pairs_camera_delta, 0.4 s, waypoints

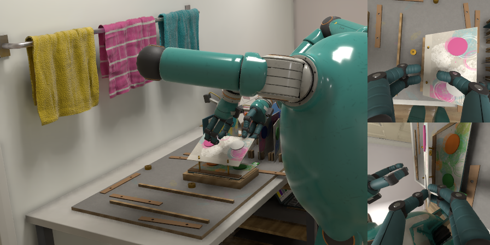R 200 44 1772, -46 70 -54, 29 69 66, 0, tips 0 -7 144, 12 6 146, -12 6 146. L 101 56 1698, -26 86 44, 54 -25 81, 27, tips 0 23 130, 12 -21 131, -12 -21 131. Base. Camera 655, -7 -96 -26

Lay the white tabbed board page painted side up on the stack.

R: position x=+1 y=+15 z=+1 rotation rx=+12.8 ry=+1.4 rz=-8.8 grip=+1 thumb thumb_x=+0 thumb_y=-3 thumb_z=+0 index index_x=+0 index_y=+4 index_z=+0 middle middle_x=+0 middle_y=+3 middle_z=+0 | L: grip=+1 thumb thumb_x=+0 thumb_y=+0 thumb_z=+0 index index_x=+0 index_y=+0 index_z=+0 middle middle_x=+0 middle_y=+0 middle_z=+0 | base forward=+0 left=+0 turn_left=+0.0
